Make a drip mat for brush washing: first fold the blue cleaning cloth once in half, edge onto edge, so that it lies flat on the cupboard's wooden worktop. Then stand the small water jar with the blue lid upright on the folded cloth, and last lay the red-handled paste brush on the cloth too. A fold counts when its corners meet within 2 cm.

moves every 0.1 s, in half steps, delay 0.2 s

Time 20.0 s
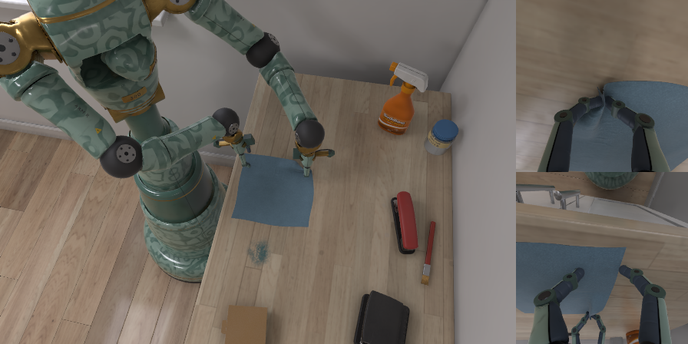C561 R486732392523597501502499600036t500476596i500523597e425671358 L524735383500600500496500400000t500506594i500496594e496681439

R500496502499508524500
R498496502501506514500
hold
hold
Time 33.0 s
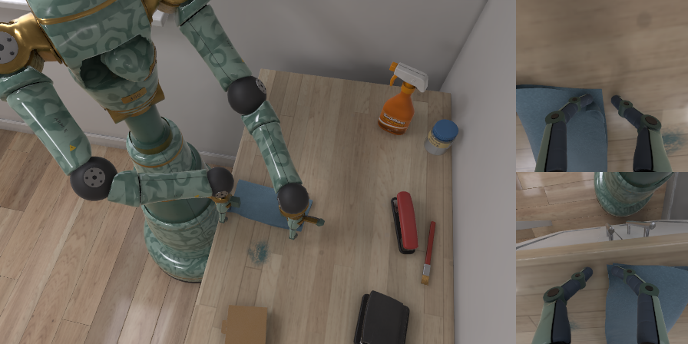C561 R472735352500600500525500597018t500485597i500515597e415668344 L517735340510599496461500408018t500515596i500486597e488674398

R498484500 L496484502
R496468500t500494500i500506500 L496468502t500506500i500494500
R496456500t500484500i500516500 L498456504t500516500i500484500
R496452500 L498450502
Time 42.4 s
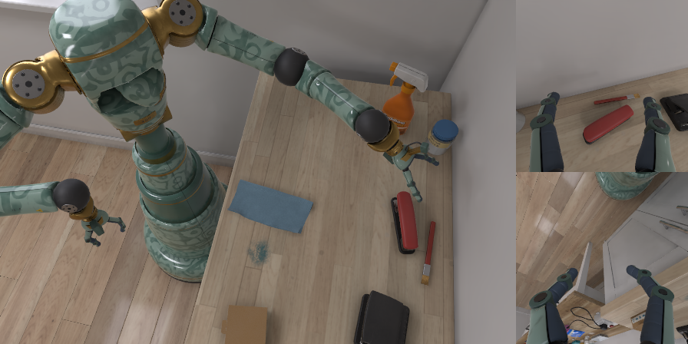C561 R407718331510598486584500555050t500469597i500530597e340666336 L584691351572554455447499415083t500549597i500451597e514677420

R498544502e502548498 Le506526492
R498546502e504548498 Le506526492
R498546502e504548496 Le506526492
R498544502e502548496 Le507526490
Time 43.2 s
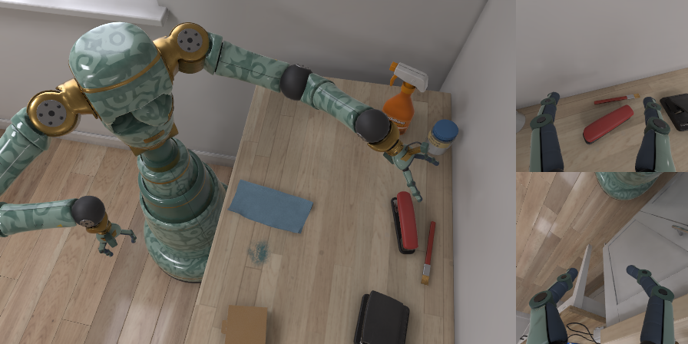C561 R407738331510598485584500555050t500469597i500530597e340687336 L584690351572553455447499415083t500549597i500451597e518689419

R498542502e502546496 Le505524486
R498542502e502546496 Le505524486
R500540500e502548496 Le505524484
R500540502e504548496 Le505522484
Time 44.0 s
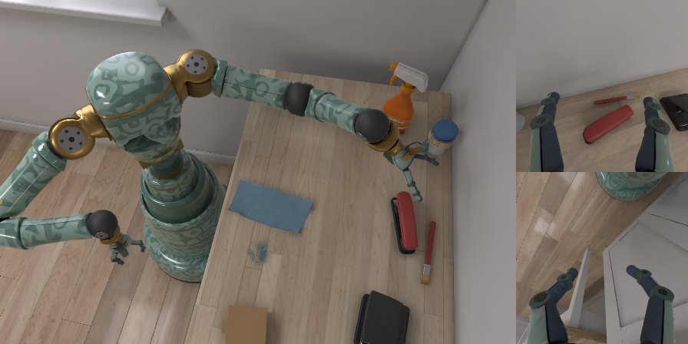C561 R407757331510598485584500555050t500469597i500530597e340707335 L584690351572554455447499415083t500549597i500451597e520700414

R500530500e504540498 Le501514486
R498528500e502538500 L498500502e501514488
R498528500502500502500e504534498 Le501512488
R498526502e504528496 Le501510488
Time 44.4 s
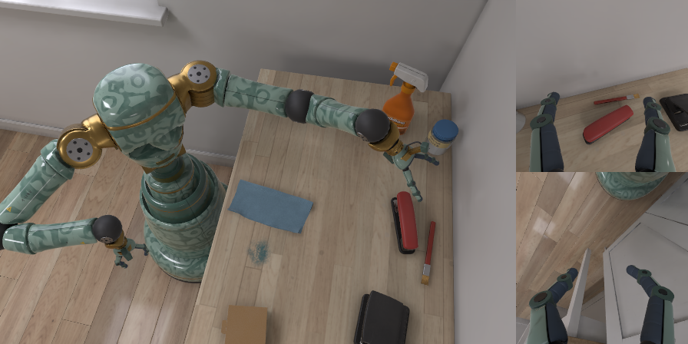C561 R407764331510598485584500555050t500469597i500530597e340715335 L584690351572553455447500415083t500549597i500451597e521703412

R500524502e504526496
R500522502502500500500e504524498 L500500502
R498518502e504516498
R498514502e502514498 L498502502
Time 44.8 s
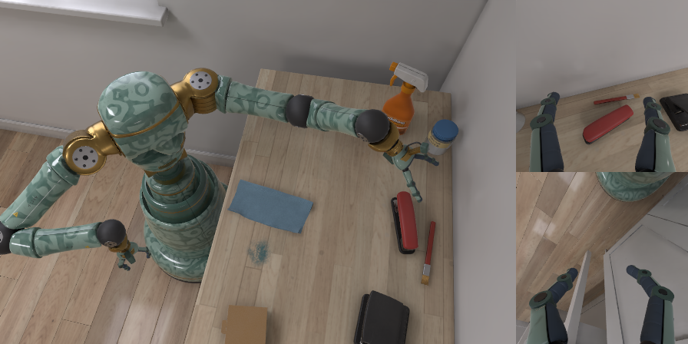C561 R407770331509599486584500555050t500469597i500530597e340721334 L584690351572553455447499415083t500549597i500451597e521706410

R500510502
R500506502
hold
R498502500
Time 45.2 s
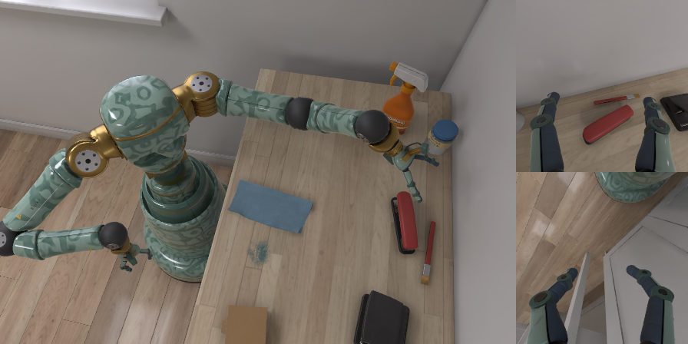C561 R407773331509599487584500555050t500469597i500530597e340724334 L584691351572553455447500415083t500549597i500451597e522707409

hold
hold
hold
L498498502 E494488
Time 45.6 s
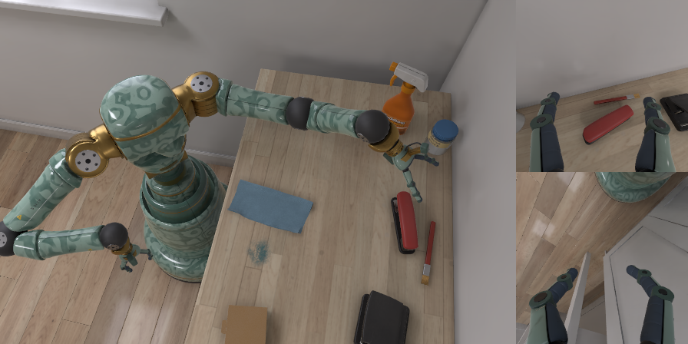C561 R407773331509599487584500555050t500469597i500530597e340724334 L584691351572553455447500415083t500549597i500451597e522707409

E482462
E466429
E452399
E444382
E444383
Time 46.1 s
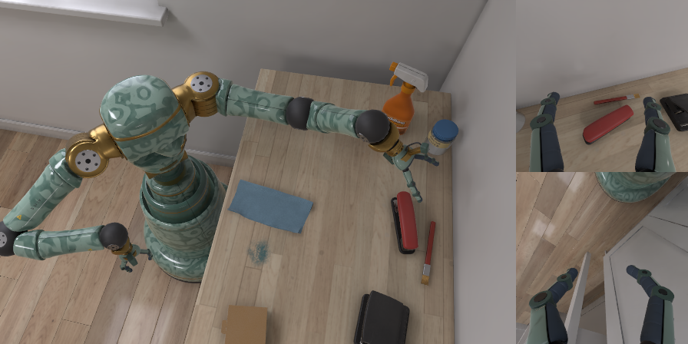C561 R407774331509599487584500555050t500469597i500530597e340724334 L584691351572553455447500415083t500549597i500451597e522707409

E453403
E469436
hold
hold
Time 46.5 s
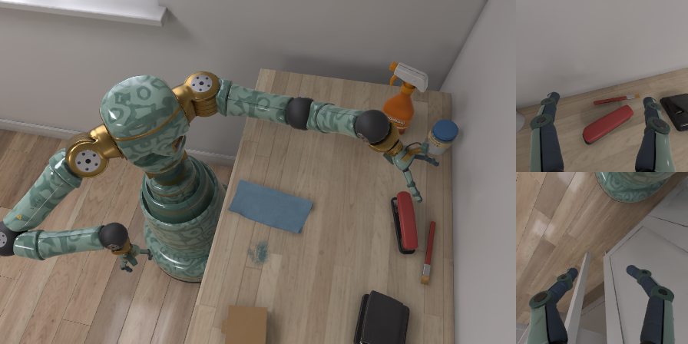C561 R407774331509599487584500555050t500469597i500530597e340724334 L584691351572553455447500415083t500549597i500451597e522707409

hold
hold
hold
hold
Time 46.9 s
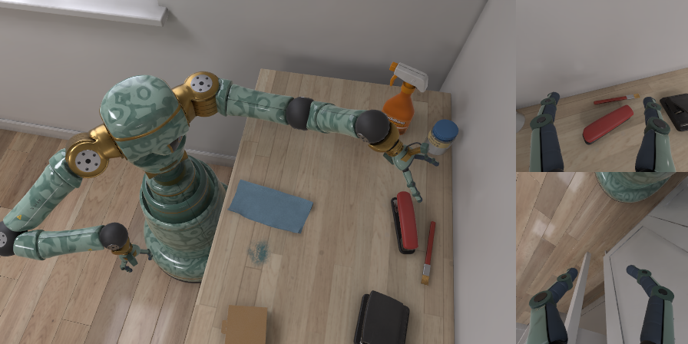C561 R407774331509599487584500555050t500469597i500530597e340724334 L584691351572553455447500415083t500549597i500451597e522707409

hold
Le501494504
Le504484513
Le505474524
Le503476522
Le502476520
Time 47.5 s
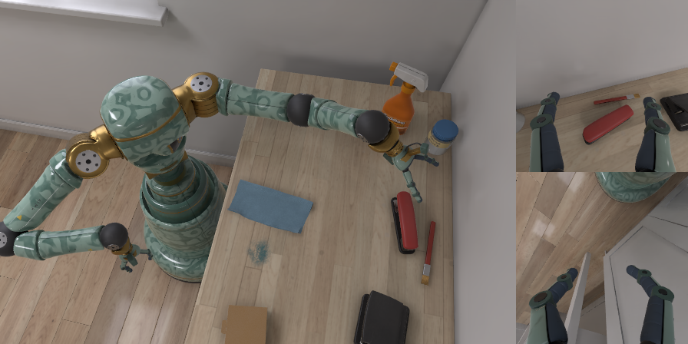C561 R407774331509599487584500555050t500469597i500530597e340724334 L584691351572553455447500415083t500549597i500451597e522705411

Re504502499 Le499472517
Re504502499 Le498472515
Le497474511
Le497470509
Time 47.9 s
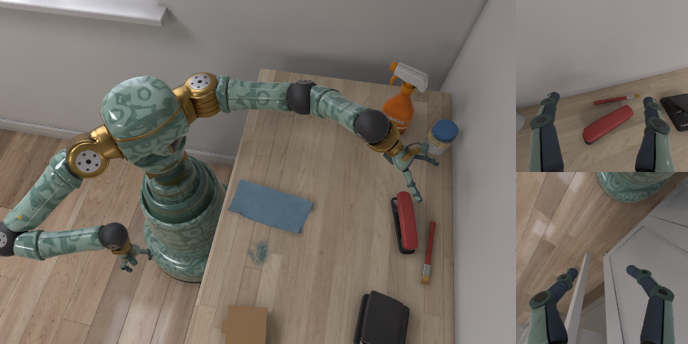C561 R407773331509599487584500555050t500469597i500530597e340725334 L584691351572553455447500415083t500549597i500451597e523699416

Le495472510
Le494472508
Le493472504
Le492472502
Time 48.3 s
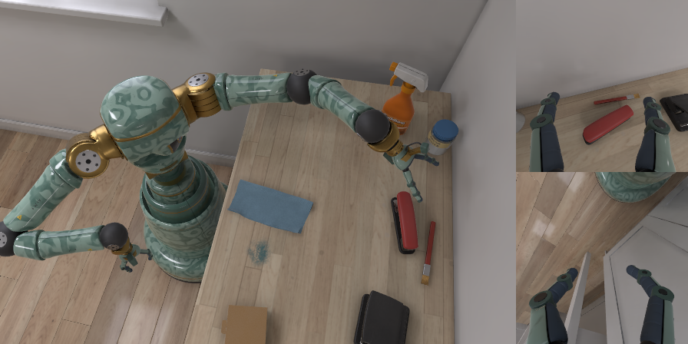C561 R407774331509599487584500555050t500469597i500530597e340724334 L584691351572553455447499415083t500549597i500451597e522693420

hold
hold
hold
Lt500501499i500499499
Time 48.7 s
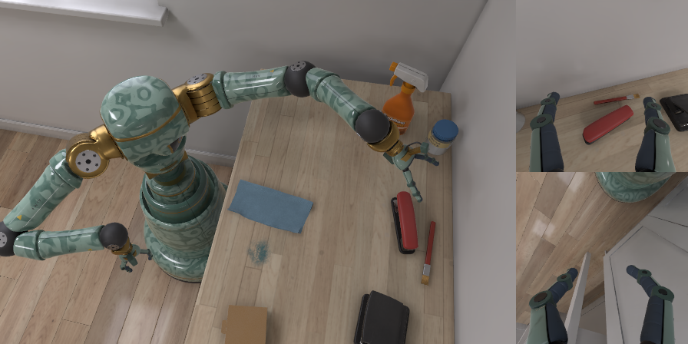C561 R407774331509599487584500555050t500469597i500530597e340724334 L584691351572553455447499415083t500549597i500451597e521688421

Lt500507496i500493496
Lt500516490i500484491
Lt500520486i500479486
Lt500517486i500482486
hold
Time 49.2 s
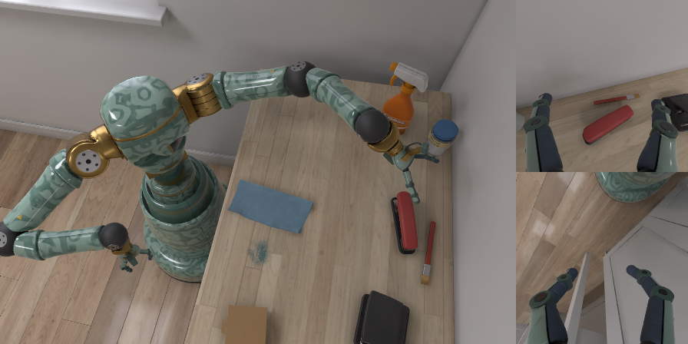C561 R407774331509599487584500555050t500469597i500530597e340725334 L584691351572553455447500415083t500560591i500441592e521688421

hold
hold
hold
L507502496516508483500e497496490
L518508490534516467500e496496480
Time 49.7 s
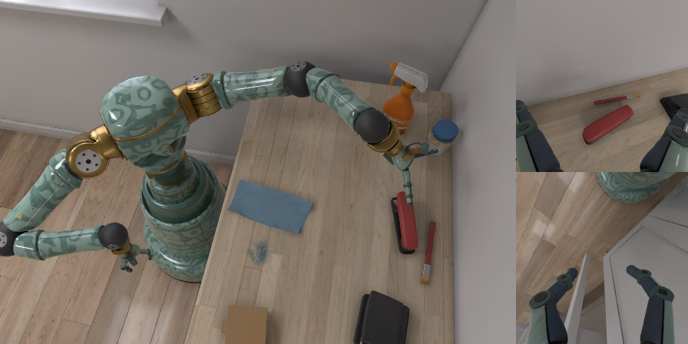C561 R407774331509599487584500555050t500469597i500530597e340725334 L584691351572554455447500415083t500573579i500427580e521688421

L522510489540520461500
L520510490540520461500
L520510492540518461500
L520510490538520461500
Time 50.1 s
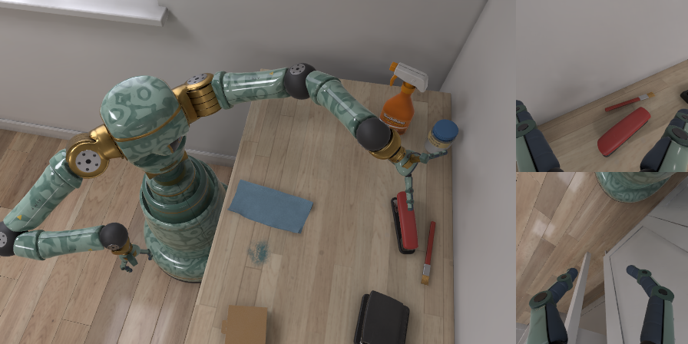C561 R407774331509599487584500555050t500469597i500530597e340724334 L587692349577547458442527423083t500573579i500427580e520688419

L522512489538520461500
L522510489538518461500
L520510490540518461500e497506478
L520510490540520461500e497506478
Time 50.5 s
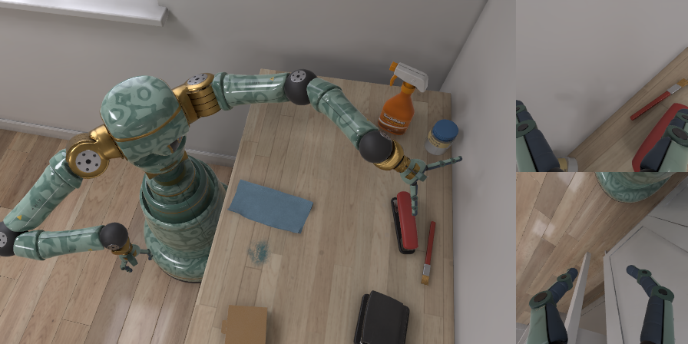C561 R407774331509599487584500555050t500469597i500530597e340724334 L592695346584536459446564445083t500573579i500427580e521690416

L522510491538520461500e495510478
L522512491538518461500
L519514492540518461500
L517518495537518464500
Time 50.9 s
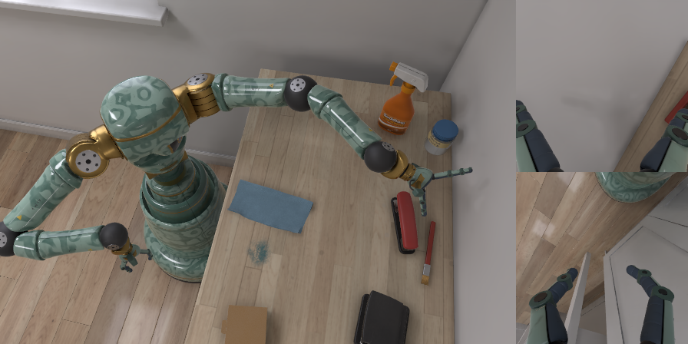C561 R407774331509599487584500555050t500469597i500530597e340724334 L598697344586523455463590475083t500573579i500427580e520692412

L519530494525514473500
L519544494514508485500
L511550496506502492500
L504548501
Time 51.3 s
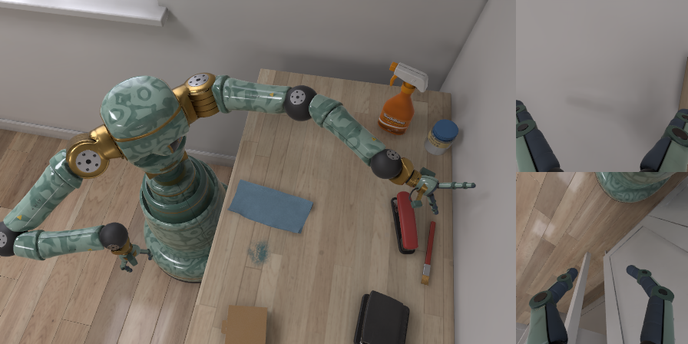C561 R407774331509599487584500555050t500469597i500530597e340724334 L603702342585513449487599503083t500573579i500427580e520696407

R499498502 L503538503
L501528502
L499516502
hold
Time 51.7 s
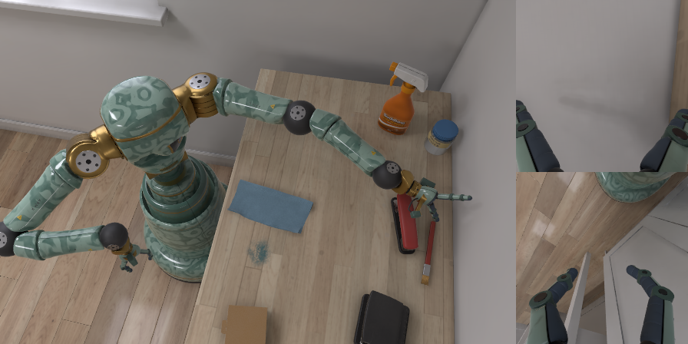C561 R407774331509599487584500555050t500469597i500530597e340724334 L605712341585512449490599506083t500573579i500427580e519704403

hold
hold
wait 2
L493496504
hold
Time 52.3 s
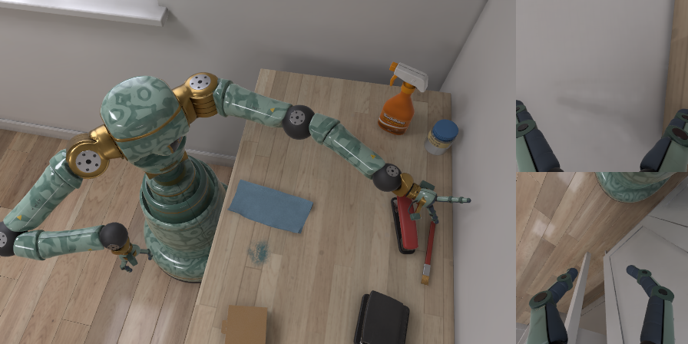C561 R407773331509599487584500555050t500469597i500530597e340724334 L606714340585512449490599506083t500573579i500427580e519706402

hold
hold
L496504501
L498510499
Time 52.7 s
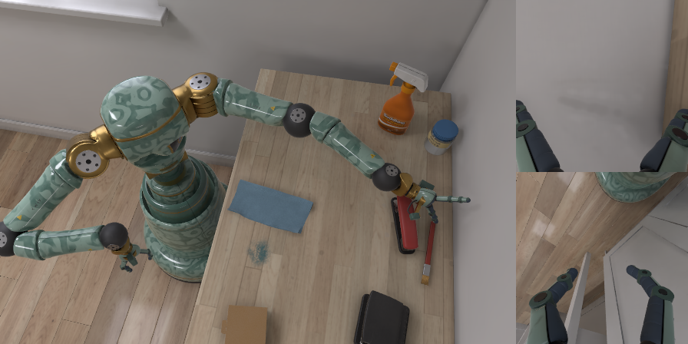C561 R407773331509599487584500555050t500469597i500530597e340724334 L605714340585512449490599506083t500573579i500427580e519705403

L497512497
L495512497
L496510501
L495508504
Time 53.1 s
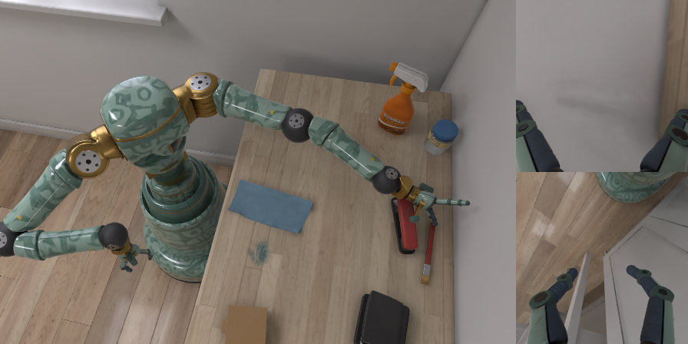C561 R407774331509599487584500555050t500469597i500530597e340724334 L606716339585512449490599506083t500573579i500427580e518707400

L495506504
hold
hold
Lt500503496
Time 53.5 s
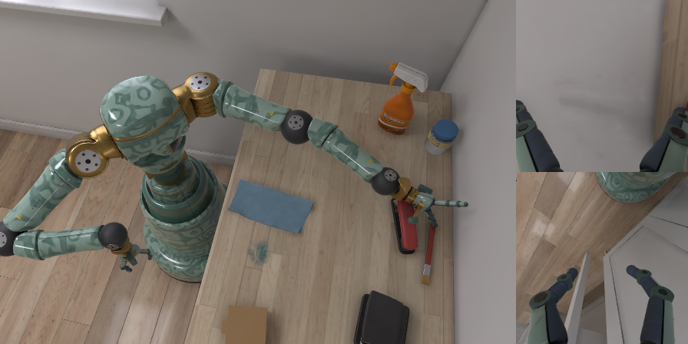C561 R407773331509599487584500555050t500469597i500530597e340724334 L605717339585512449490599506083t500571581i500427580e518708400

hold
Lt500505495
Lt500505494
L498502507t500506493
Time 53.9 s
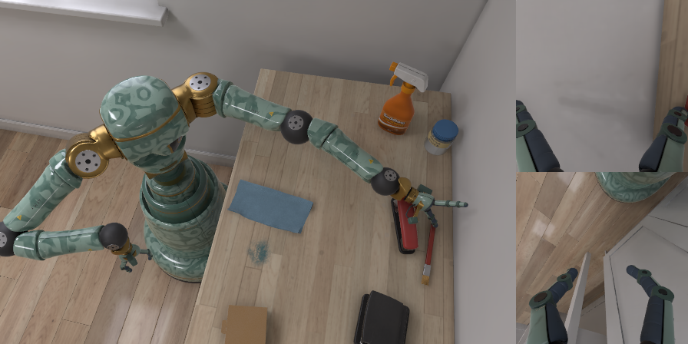C561 R407774331509599487584500555050t500469597i500530597e341725334 L605718339585512449490599506083t500570582i500427580e518708399

L495500512t500506493
L495500516t500507492
L496500516t500508491
L497500511
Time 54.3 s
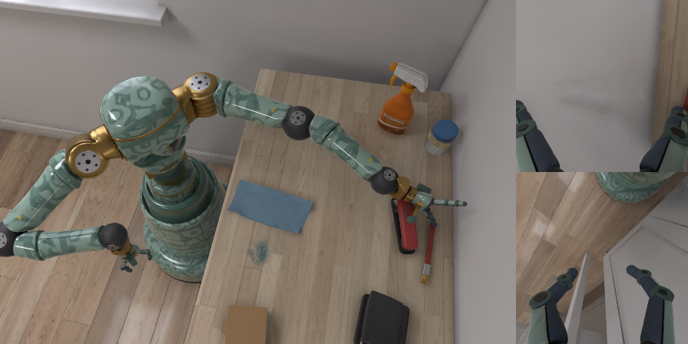C561 R407774331509599487584500555050t500469597i500530597e340725334 L605718340585512449490599506083t500570582i500427580e519707402

Lt500508490
Lt500509489
L497500503t500509489
Lt500509489
L497500505t500509488
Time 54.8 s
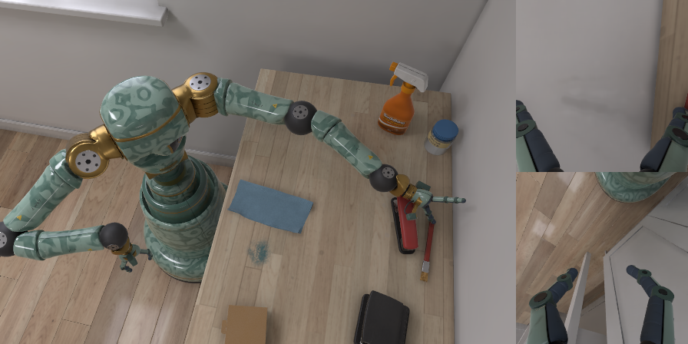C561 R407774331509599487584500555050t500469597i500530597e340725334 L605717342585511449490599506083t500571581i500427580e521707406

L500500519500498500500t500509487
L500502535500496500500t500509487
L504504547500494500500
L508504552502492499500
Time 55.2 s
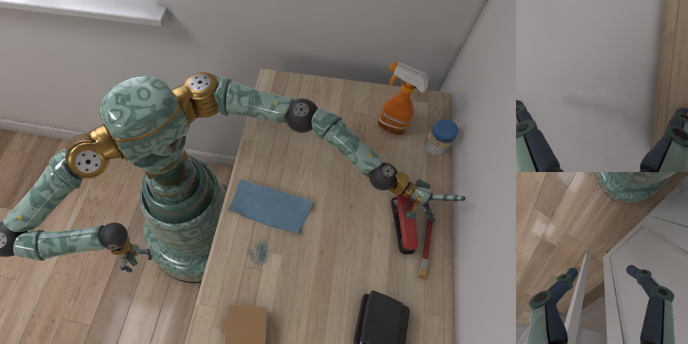C561 R407774331509599487584499555050t500469597i500530597e340724334 L605717344586511450490599505083t500573579i500427580e521707407

L508506552502492499500e506494540
L506506553502492499500
L506506553502492499500
L506506553502492499500
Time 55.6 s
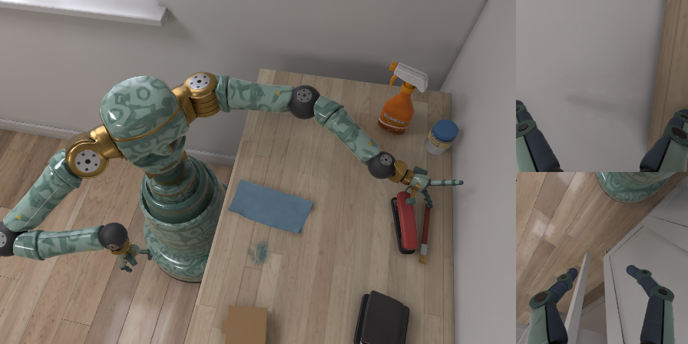C561 R407773331509599487584499555050t500469597i500530597e340724334 L606717354588512454489599505083t500573579i500427580e523705417

L508506554502492499500
L508504554502490499500
L506504553500488500500
L504504553500488500500
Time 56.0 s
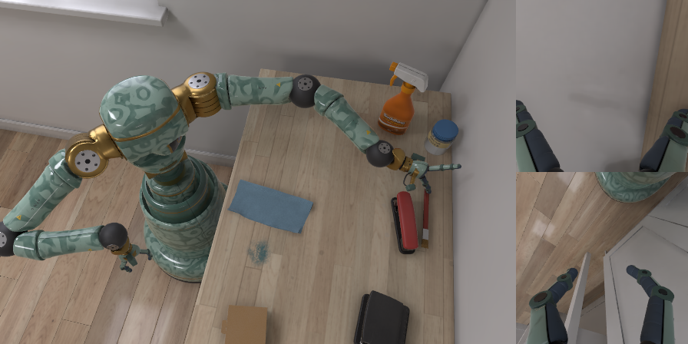C561 R407774331509599487584499555050t500469597i500530597e341724334 L607717364591512460489599505083t500573579i500427580e524705425

L497504553502488501500
L491504553502488501500
L484504549502488501500t500508489
L477504542503488503500
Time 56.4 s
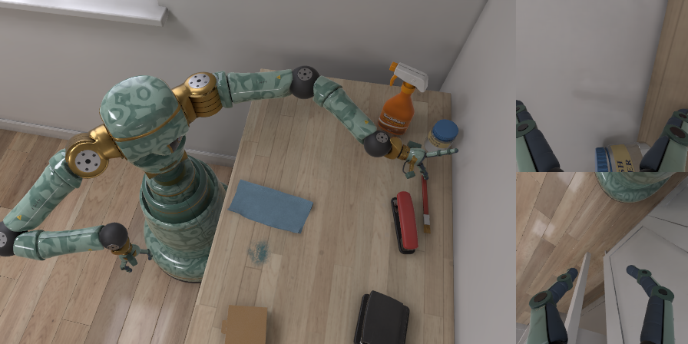C561 R407774331509599487584500555050t500469597i500530597e341724334 L607717374594514468487599504083t500573579i500427580e524705433

L470506538501488504500
L466504533501488504500
L466504527504488505500t500509487
L470504519503490503500
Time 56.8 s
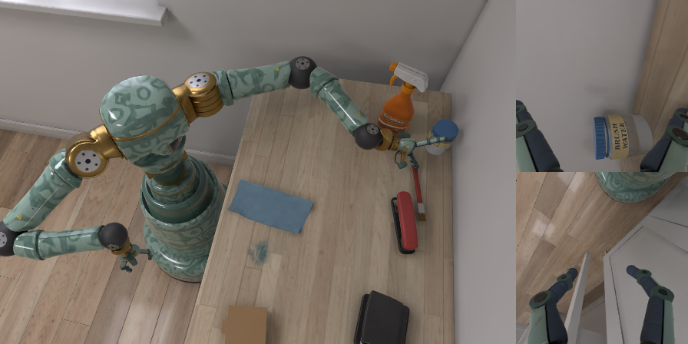C561 R407773331509599487584500555050t500469597i500530597e341724334 L602718383596516476484599503083t500572580i500427580e523706442

L483504512501494502500t500508487
L492504507
Lt500508487
hold
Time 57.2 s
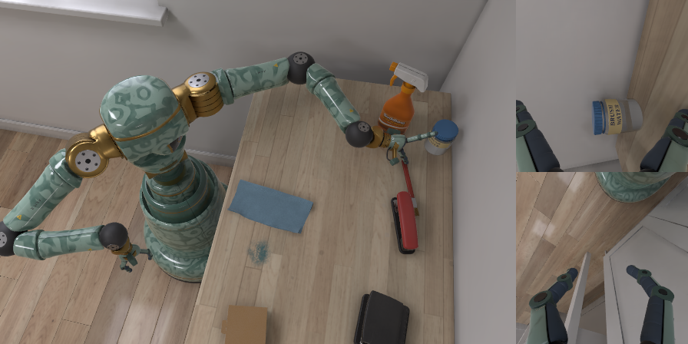C561 R407773331509599487584500555050t500469597i500530597e341724334 L598718386597518482482598503083t500573579i500427580e522706446

L497504505502498501500
L493506519502486501500t500508487
L489506533501474502500t500509486
L485506540501468504500
L481508541501466504500
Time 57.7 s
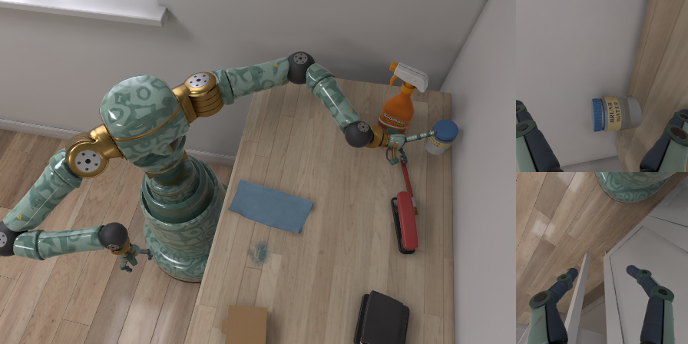C561 R407773331509599487584500555050t500469597i500530597e341724334 L597718387597519486481598503083t500574578i500427580e522706447

L475508541501470504500
L470506538502478506500t500507490
L464506534500482506500
L460506527500484506500
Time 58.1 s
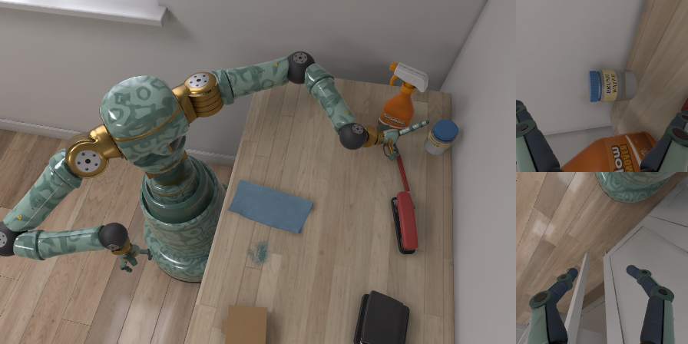C561 R407774331509599487584500555050t500469597i500530597e341725334 L593718395597522509478598498083t500574577i500427580e521706447

L456504522500488506500
L455500516500492506500t500502497
L455498512500498506500t500500501
L454498508498502507500t500499502
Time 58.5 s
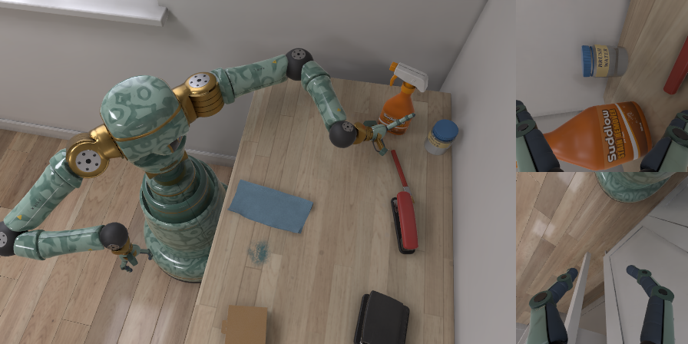C561 R407773331509599487584500555050t500469597i500530597e341724334 L585720401594528520473596495083t500574577i500427580e520707451

L456500507497502505500
L458500507499502504500
L464500507499502504500
L474496504499502504500
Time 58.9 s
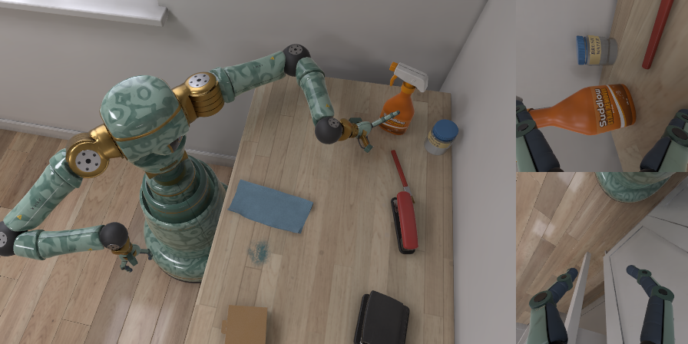C561 R407773331509599487584500555050t500469597i500530597e341724334 L576720403593532519469595494083t500573579i500427580e519707455

L485478500
L495464497
L499472498
hold
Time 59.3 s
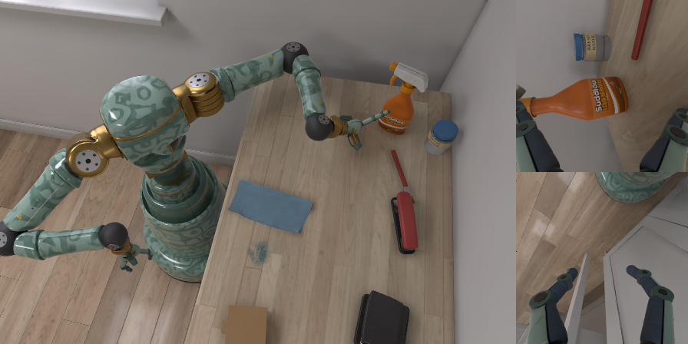C561 R407773331509599487584500555050t500469597i500530597e341724334 L570718403592535518466594494083t500572580i500427580e518707457

hold
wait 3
L500500500
L502500499
hold
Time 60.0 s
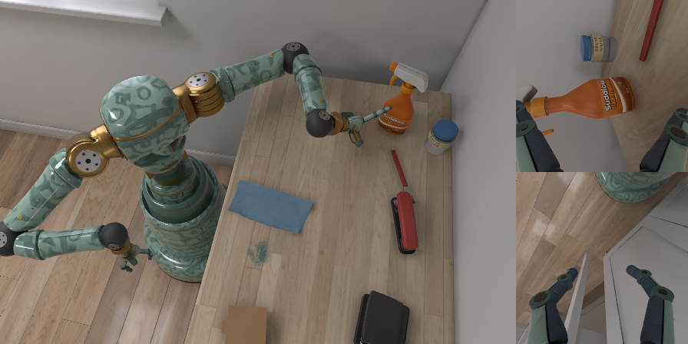C561 R407773331509599487584500555050t500469597i500530597e341724334 L571715403592535518466594494083t500572580i500427580e518707457

hold
hold
L502476493496498499500t500490508i500512509
L507456483489496499500t500489509
L509460476472488498500t500492506i500512509
